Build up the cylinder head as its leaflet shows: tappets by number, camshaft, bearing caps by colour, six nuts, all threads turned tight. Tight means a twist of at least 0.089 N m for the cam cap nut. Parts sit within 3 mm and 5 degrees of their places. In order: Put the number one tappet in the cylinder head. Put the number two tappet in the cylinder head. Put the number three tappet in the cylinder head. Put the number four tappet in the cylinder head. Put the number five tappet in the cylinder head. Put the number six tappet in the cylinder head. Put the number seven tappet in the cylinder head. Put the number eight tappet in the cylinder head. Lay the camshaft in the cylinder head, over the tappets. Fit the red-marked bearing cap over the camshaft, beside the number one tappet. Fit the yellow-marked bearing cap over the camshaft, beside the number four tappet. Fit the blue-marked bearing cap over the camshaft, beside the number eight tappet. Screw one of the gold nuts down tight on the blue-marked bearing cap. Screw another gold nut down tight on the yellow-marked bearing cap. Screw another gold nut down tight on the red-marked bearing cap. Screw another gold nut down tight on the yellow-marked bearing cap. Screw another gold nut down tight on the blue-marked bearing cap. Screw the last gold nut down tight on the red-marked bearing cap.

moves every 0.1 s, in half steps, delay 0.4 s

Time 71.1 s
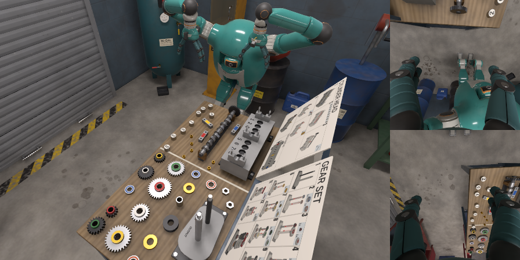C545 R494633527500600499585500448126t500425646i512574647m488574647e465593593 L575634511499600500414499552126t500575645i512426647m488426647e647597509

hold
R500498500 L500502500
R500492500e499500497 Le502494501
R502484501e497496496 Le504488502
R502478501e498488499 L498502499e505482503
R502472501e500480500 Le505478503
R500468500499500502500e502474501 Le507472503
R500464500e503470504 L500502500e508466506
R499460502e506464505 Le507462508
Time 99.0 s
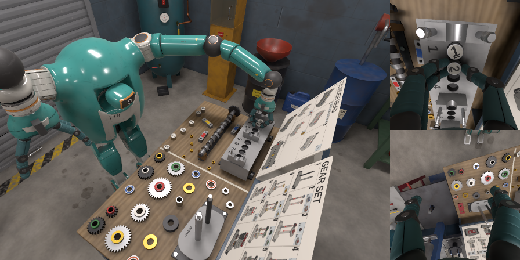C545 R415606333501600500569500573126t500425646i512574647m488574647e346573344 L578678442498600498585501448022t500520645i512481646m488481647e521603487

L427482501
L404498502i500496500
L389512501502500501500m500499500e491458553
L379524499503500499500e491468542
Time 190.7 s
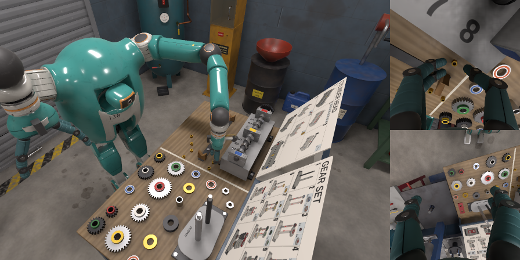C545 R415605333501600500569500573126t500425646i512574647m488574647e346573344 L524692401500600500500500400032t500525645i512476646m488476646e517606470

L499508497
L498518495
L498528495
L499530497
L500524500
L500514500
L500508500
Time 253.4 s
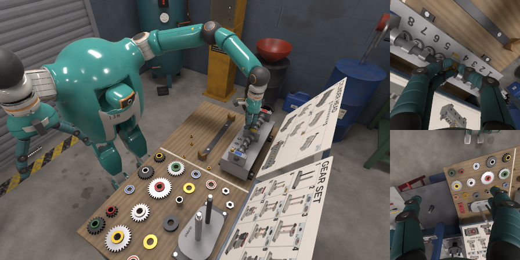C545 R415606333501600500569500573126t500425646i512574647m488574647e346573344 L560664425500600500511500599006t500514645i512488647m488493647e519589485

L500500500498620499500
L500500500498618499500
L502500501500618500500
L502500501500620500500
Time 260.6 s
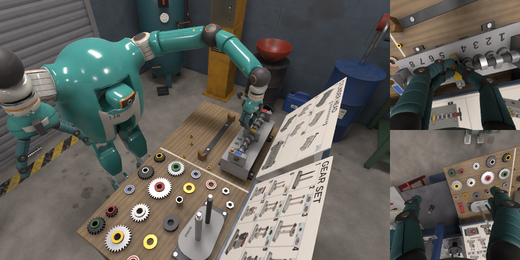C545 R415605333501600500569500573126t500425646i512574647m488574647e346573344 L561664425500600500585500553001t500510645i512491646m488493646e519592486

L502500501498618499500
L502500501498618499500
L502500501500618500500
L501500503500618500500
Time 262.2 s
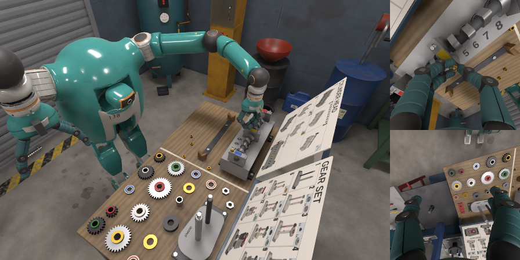C545 R415606333501600500569500573126t500425646i512574647m488574647e346573344 L559665425500600500401500489001t500512645i512493646m488494646e521599488

L502500501500524500500
hold
L502498501500500500500
hold
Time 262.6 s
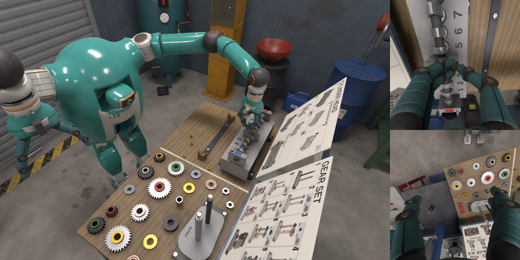C545 R415606333501600500569499573126t500425646i512574647m488574647e346573344 L560665425500600500428500569001t500512645i512493646m488494646e521600489

L502500501500490500500t500494498i500504499m500503499
L500500500500450500500t500498499i500501499m500501499
L501498498500408500500t500501500i500499500m500499500
L501498498502388501500t500502500i500498500m500498500
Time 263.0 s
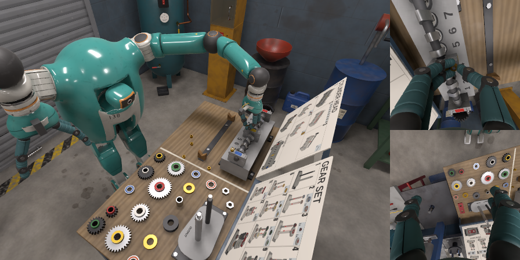C545 R415605333501600500569499573126t500425646i512574647m488574647e346573344 L560665425500600500436500577001t500511645i512492646m488494646e521600489

L501498498502384501500t500503500i500496500m500497500
L501496498501386498500t500504500i500495500m500496500
L501496498501388498500t500505500i500493500m500493500e498486495
L502498496500386500500t500504500
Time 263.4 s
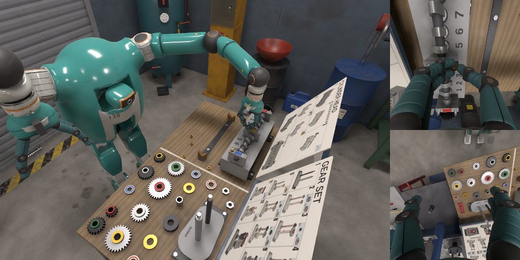C545 R415605333501600500569499573126t500425646i512574647m488574647e346573344 L560664425500600500413500550003t500512645i512492646m488493646e521600489

L502500496500386500500t500501500i500497500
L501500498502386501500t500499500
L501498498502386501500t500498500
L503500499500386500500
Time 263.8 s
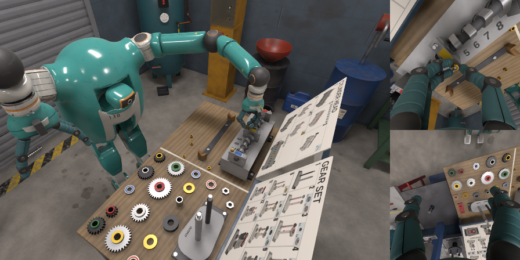C545 R415605333501600500569500573126t500425646i512574647m488574647e346573344 L560664425500600500406500467013t500517645i512487646m488488646e521598488

L502500501500386500500
L501500503502386501500e498486499
L502500501502386501500
L502500501501386498500
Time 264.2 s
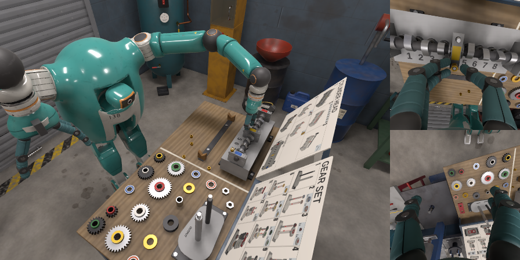C545 R415606333501600500569500573126t500425646i512574647m488574647e346573344 L560664424500600501464500407017t500518645i512484646m488484646e520597486

L504496502501386498500
L500500504502386501500
L499502502502386501500
L499500502500386500500
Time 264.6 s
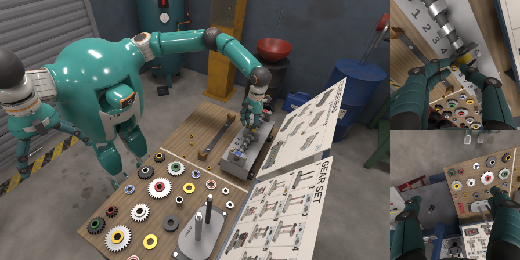C545 R415606333501600500569500573126t500425646i512574647m488574647e346573343 L561664424499600500548501412016t500517645i512484646m488484646e520595486

L499500502500386500500
L499500502502386501500e494486495
L497500501502386501500
L498500499500386500500
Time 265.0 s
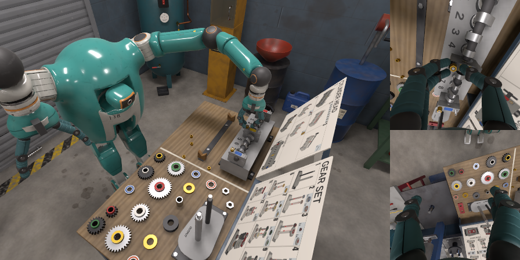C545 R415605333501600500569500573126t500425646i512574647m488574647e346573343 L561664425500600500598500479016t500517645i512484646m488484646e520594486

L497506501502386501500
L499504502502386501500
L498502499500394500500
L498504499500434500500
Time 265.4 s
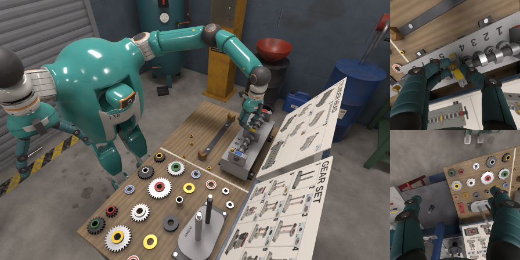C545 R415605333501600500569500573126t500425646i512574647m488574647e346573344 L561663425500600500580500561016t500517645i512484646m488484646e519591486

L499506502
L501508503
L501506503502500501500
hold
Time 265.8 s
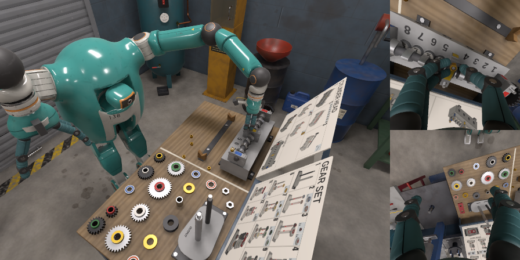C545 R415606333501600500569500573126t500425646i512574647m488574647e346573344 L560665425500600500508500600016t500517645i512484646m488484646e519590485

Lm500499501
Lt500496500i500503500m500502501
L501502503500496500500t500495500i500504500m500503501
L500498504502490501500t500495500i500504500
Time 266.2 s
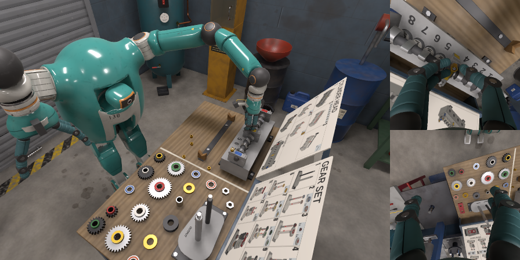C545 R415606333501600500569499573126t500425646i512574647m488574647e346573344 L560665425500600500498500600016t500517645i512484646m488484646e519589485

L498498504502472501500t500495500i500504500m500504500
L498498499500458500500t500501500i500504500m500505500
L500498500500472500500i500504500m500505500
L500500500500502500500i500499500m500505500
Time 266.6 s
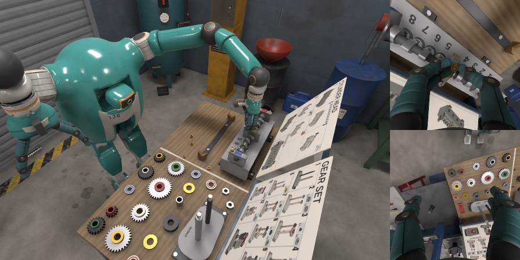C545 R415606333501600500569499573126t500425646i512574647m488574647e346573344 L560665425500600500495500600010t500514646i512486646m488486646e519589485

L502500501500552500500t500499500i500501500m500501500
L502500501500596500500t500495499i500503499m500502499
L502500501500614500500t500492497i500506498m500504498e502506501
L502500501498618499500t500491496i500508497m500506497
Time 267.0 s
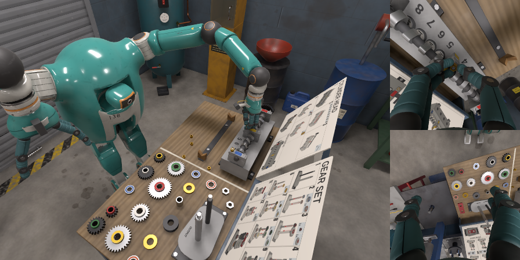C545 R415605333501600500569500573126t500425646i512574647m488574647e346573344 L560664425500600500475500597006t500513646i512490647m488490647e518589485

L502500501498618499500t500493497
L502500501500618500500t500493497m500507497
L502500501500618500500
L500500500500620500500
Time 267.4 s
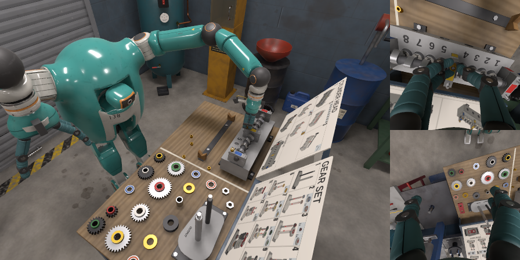C545 R415606333501600500569500573126t500425646i512574647m488574647e346573344 L560664425500600500544500590003t500511645i512490647m488492647e519590486

L500500500500620500500
L502500501500618500500e501504498
L502500501498618499500
L501500503498618499500
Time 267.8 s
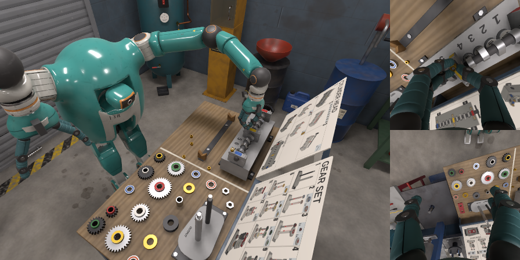C545 R415605333501600500569499573126t500425646i512574647m488574647e346573344 L561664425500600500598500522002t500510645i512491646m488492646e520593486

L501498503500618500500
L501498503500618500500
L501500503498618499500
L501500503498618499500
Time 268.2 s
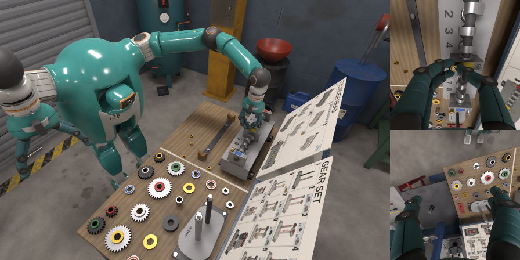C545 R415606333501600500569499573126t500425646i512574647m488574647e346573343 L560664424500600500578500437002t500511645i512491646m488492646e520594486

L501498503500618500500e498500499
L501498503500620500500
L501498503498620499500t500491497i500505498m500504498
L501500503498618499500
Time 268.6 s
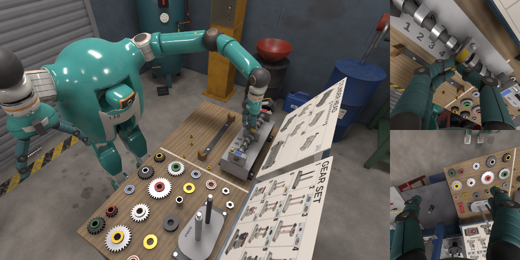C545 R415605333501600500569499573126t500425646i512574647m488574647e346573343 L560665424500600500500500400002t500511645i512492646m488493646e521597487

L501498503498618499500
L503498504498618499500
L503500504500618500500
L503498504500620500500e499500502
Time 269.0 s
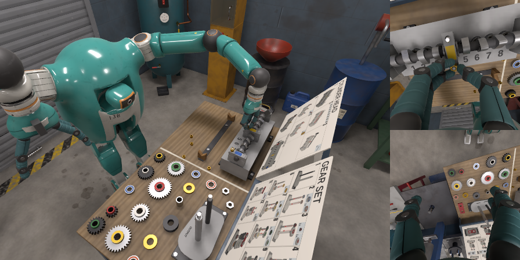C545 R415606333501600500569500573126t500425646i512574647m488574647e346573344 L559665424500600500422500438002t500511645i512492646m488493646e521597487

L503498504498618499500
L503498504498610499500
L504498502500568500500
L502498501500524500500
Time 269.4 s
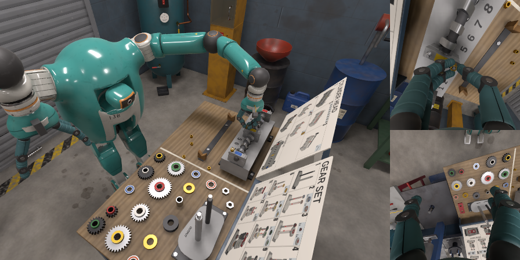C545 R415605333501600500569499573126t500425646i512574647m488574647e346573344 L559665425500600500403500522001t500511646i512492646m488493646e521599488

hold
hold
L503500499500452500500t500494497i500505498m500503499
L501498498500404500500t500498499i500502499m500501499
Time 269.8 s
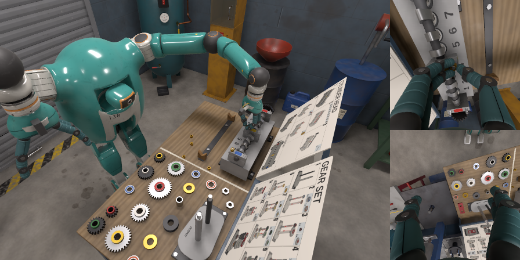C545 R415605333501600500569500573126t500425646i512574647m488574647e346573344 L559665425500600500435500576001t500511645i512491646m488493646e521600489

L501498498501386498500t500501500i500499500m500499500
L501496498503384499500t500502500i500497500m500498500e496488494
L501496498502386501500t500503500i500496500m500496500
L501496498500386500500t500503500i500495500m500495500
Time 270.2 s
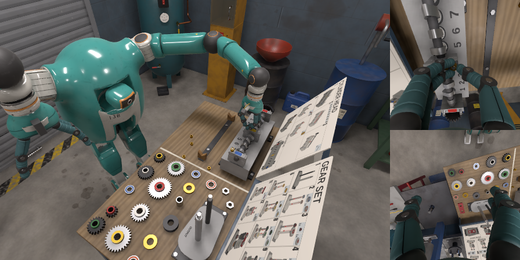C545 R415605333501600500569499573126t500425646i512574647m488574647e346573344 L559665425500600500419500559001t500511646i512492646m488493646e521600489

L501500498500386500500t500504499i500495500m500494500
L504500497500386500500
L502500496500386500500t500501500m500497501
L501500498502386501500m500498501e496486494
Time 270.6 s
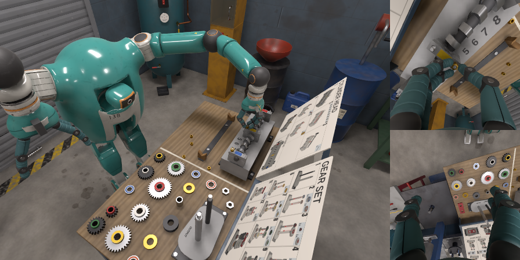C545 R415605333501600500569500573126t500425646i512574647m488574647e346573344 L560664425500600500403500477008t500515646i512488646m488490646e521598488

L502498501502386501500
L502498501501388498500
L502500501501386498500
L502500501502386501500
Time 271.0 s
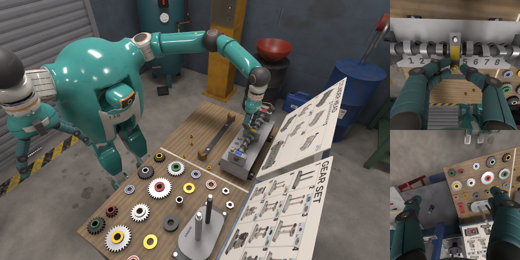C545 R415606333501600500569500573126t500425646i512574647m488574647e346573344 L560664424500600500455500411016t500518645i512484646m488485646e521598487

L502500501502386501500
L501500503500386500500
L501500503500386500500
L501500503502386501500
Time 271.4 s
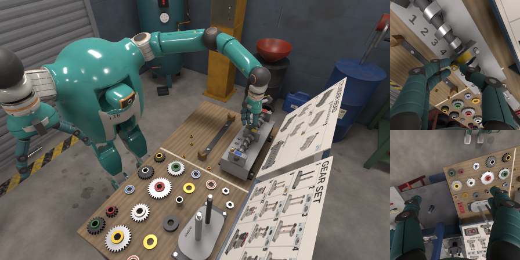C545 R415605333501600500569500573126t500425646i512574647m488574647e346573344 L560664424500600500538500407016t500517646i512484646m488485647e520595487

L499500502502386501500e495486496
L499500502501386498500
L499498502501386498500
L499500502502386501500
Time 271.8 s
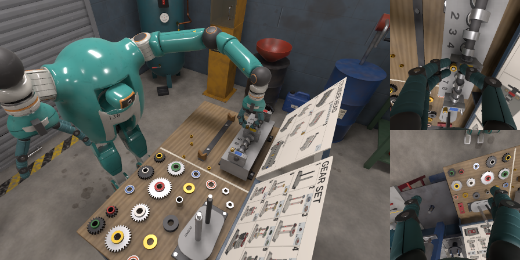C545 R415605333501600500569500573126t500425646i512574647m488574647e346573344 L561664425500600500595500468016t500517646i512484646m488485647e520594487

L497502501500386500500
L497504501500386500500
L497502501500386500500
L498502499502394501500
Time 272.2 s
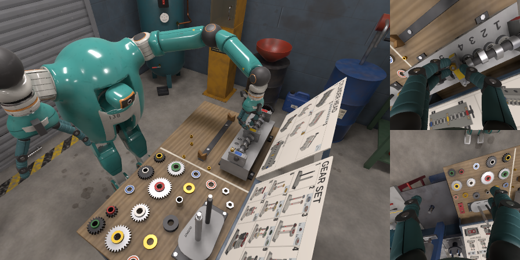C545 R415606333501600500569500573126t500425646i512574647m488574647e346573344 L561664425500600500586500551016t500517646i512484646m488485647e519591486

L498502499502434501500
L500502500500476500500
L500500500
hold
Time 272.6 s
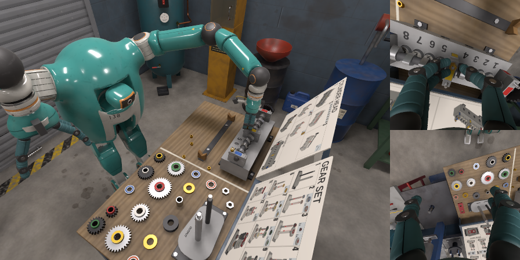C545 R415605333501600500569500573126t500425646i512574647m488574647e346573344 L560664426500600500517500598016t500517646i512484646m488485647e519590486

L500500500500498500500t500495500i500504500m500504500
L495500497500484500500t500494500m500505500
L489498495500470500500t500494500i500505500m500505500e496488498
L491498496500468500500t500494500i500505500m500502500e496488494
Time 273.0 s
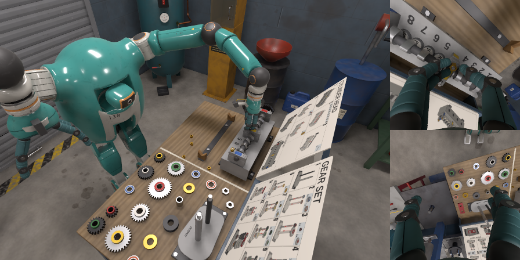C545 R415605333501600500569500573126t500425646i512574647m488574647e346573344 L560664426500600500497500600016t500517646i512484646m488485647e519589486

L495500496500474500500t500500499i500505500m500501499
Lt500500499i500505500m500501499
Li500505500
L498500499500502500500t500496499i500501500m500503499
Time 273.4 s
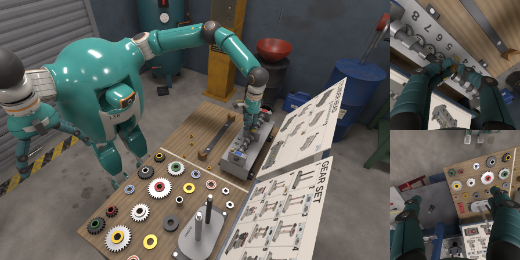C545 R415606333501600500569500573126t500425646i512574647m488574647e346573344 L559664425500600500483500598007t500512646i512488646m488487647e518588485

L498500499500510500500t500491497i500502498m500506498
L499500502499550502500t500488495i500505497m500509497
L500500504499590502500t500491496i500503498m500507497
L502500505498610499500m500508497
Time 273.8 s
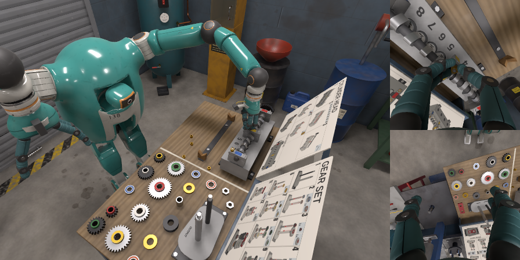C545 R415606333501600500569500573126t500425646i512574647m488574647e346573344 L559664425500600500474500597006t500513646i512494647m488486647e518588485

L504498506498614499500t500491496i500501499m500509496
L504498506500614500500t500490496i500502499
L505498504500614500500m500510496
L505498503498614499500t500491496
